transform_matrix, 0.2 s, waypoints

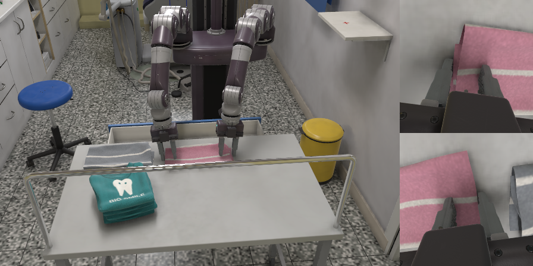R 603 -259 817, 20 10 -97, -1 -99 -10, 34. L 603 -38 817, 20 -9 -97, 0 -100 9, 39. Base. Camera 1737 -234 1696, -82 7 -57, 9 100 -1
right matrix: 0.979 -0.007 0.202 0.603 -0.028 -0.995 0.100 -0.259 0.200 -0.103 -0.974 0.817; gripper: 0.034
left matrix: 0.979 -0.002 0.204 0.603 0.016 -0.996 -0.090 -0.038 0.204 0.091 -0.975 0.817; gripper: 0.039
base: 0.000 0.000 0.000

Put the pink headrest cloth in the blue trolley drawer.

right matrix: 0.980 -0.007 0.201 0.603 -0.032 -0.993 0.117 -0.257 0.199 -0.121 -0.973 0.816; gripper: 0.029
left matrix: 0.979 -0.002 0.203 0.603 0.022 -0.993 -0.115 -0.041 0.202 0.117 -0.972 0.815; gripper: 0.031
base: -0.001 0.000 0.000
